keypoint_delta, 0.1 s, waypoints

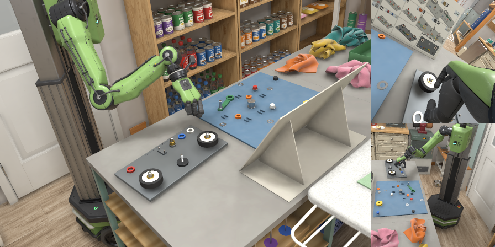R -46 662 1079, 0 100 0, 47 0 -89, 18, tips 17 24 106, 17 70 108, 6 44 74, -10 40 66. Base. Camera 760, -6 54 84, 99 12 0

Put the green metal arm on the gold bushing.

R500500501497500502502499495t500499501i500500500m500500499r500500499 B500500625
